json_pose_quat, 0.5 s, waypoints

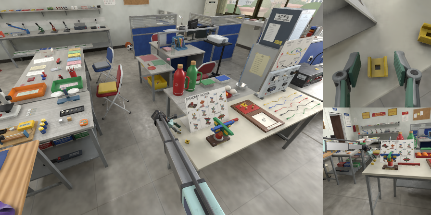R 827 411 44, 29 -73 -61, -93 -37 0, 50. Base. Camera 33 206 926, 71 32 -63, 42 -91 0
{"arm": {"position": [0.827, 0.411, 0.044], "rotation": [0.247, 0.742, -0.506, 0.363], "gripper": 0.050}, "base": [0.000, 0.000, 0.000]}

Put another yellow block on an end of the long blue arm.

{"arm": {"position": [0.827, 0.410, 0.023], "rotation": [0.247, 0.743, -0.506, 0.362]}}
